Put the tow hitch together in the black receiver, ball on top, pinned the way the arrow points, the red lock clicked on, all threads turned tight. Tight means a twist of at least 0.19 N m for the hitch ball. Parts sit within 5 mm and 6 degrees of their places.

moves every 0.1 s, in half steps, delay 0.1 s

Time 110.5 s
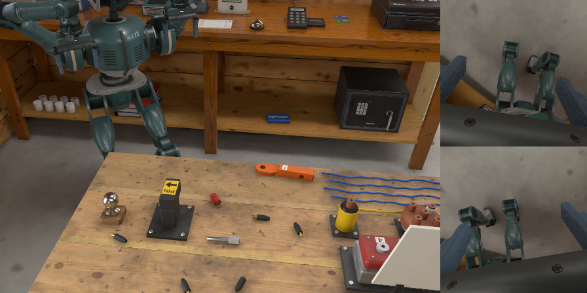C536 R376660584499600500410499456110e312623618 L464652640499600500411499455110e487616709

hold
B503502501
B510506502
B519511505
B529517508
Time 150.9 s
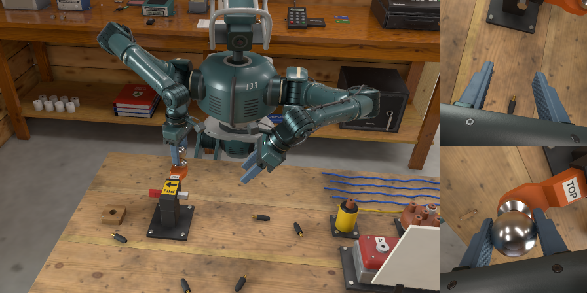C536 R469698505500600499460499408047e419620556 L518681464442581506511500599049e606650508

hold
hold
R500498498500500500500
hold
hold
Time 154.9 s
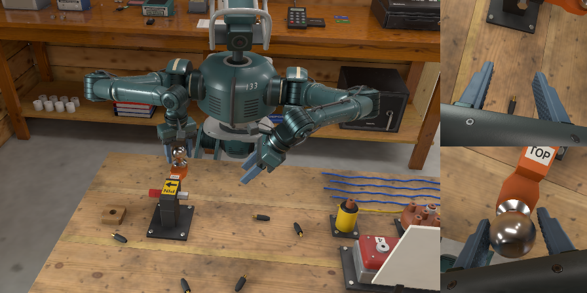C536 R469699505500600500413500450056e404655542 L518682464442581506511500599049e606650508

R500500500500534500500
R498500500500580500500e500482508
R498500500500610502500
R498500500502622502494
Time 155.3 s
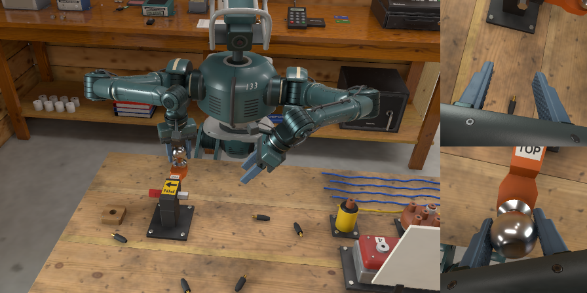C536 R469699505500600500402500480047e404654542 L518681464442581506511500599049e606650508

R500500500502624502500
R500500500502624502500e506476506
R500500500502624502500
R498500500504624502500
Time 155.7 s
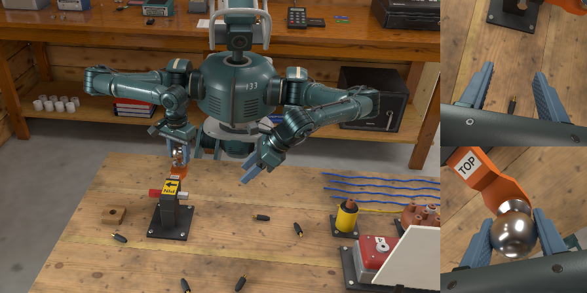C536 R469700505501600499423501564047e404651544 L518682464442581506511500599049e606650508

R498500500504624502500e508478504
R500500500504626502500
R500500500504626502500e510472506
R500500500504624500500
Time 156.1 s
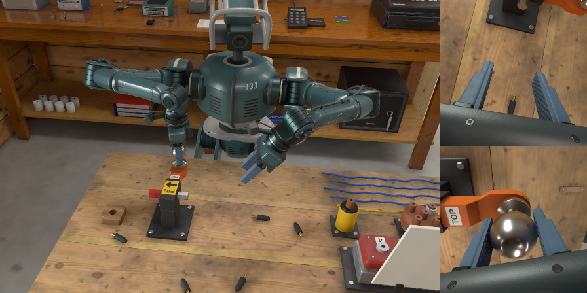C536 R469700505500600499502501600047e405646546 L518681464442581506511500599049e606650508

R500500500506624500500
R500500500504624498500e510474508
R500500500504624498500
R500500498502624498500
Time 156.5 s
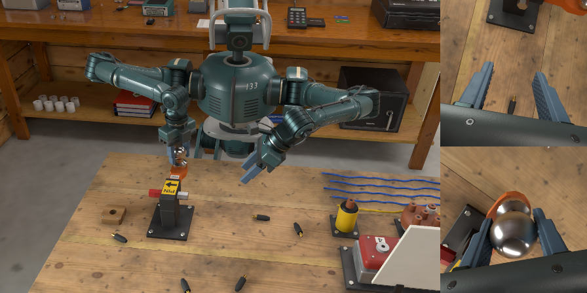C536 R469700505500600499579501562047e407641547 L518681464442581506511500599049e606650508

R500500498502626498500e512474510
R500500498502626498500
R500500498502624500500
R500500498502624500500e518468510
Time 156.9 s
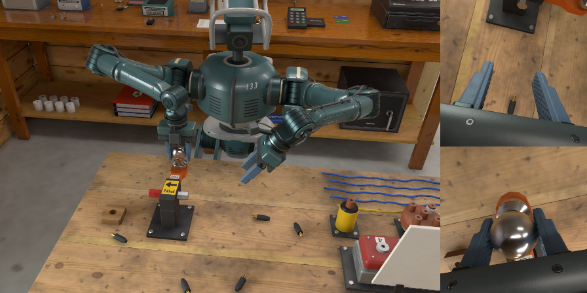C536 R469700506501600500597499477047e409635549 L518682464442581506511500599049e606650508

R500500498502624502500
R500500498502624502500
R498500498502624502500
R498500500504624502500e532462512
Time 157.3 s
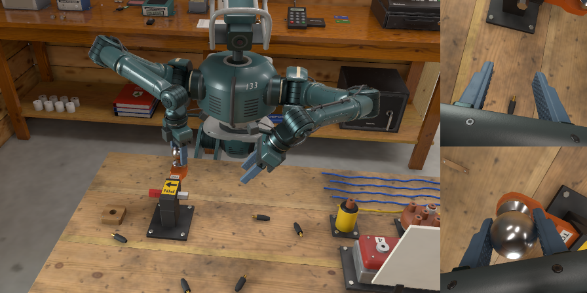C536 R469700505501600498543498410047e412629552 L518681464442581506511500599049e606650508

R500500500506620502500
R500500500504598502500
R500500500504570500500
R500500500502538500500
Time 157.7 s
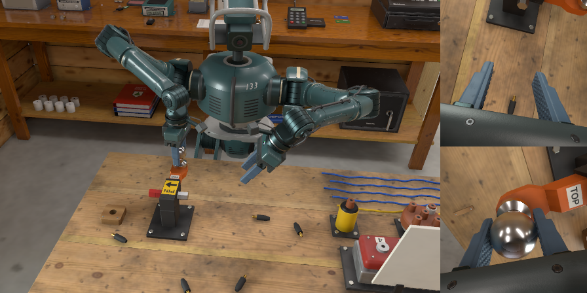C536 R469700505499600499468499405047e418622555 L518682464442581506511500599049e606650508

hold
hold
hold
R500500500502476498510
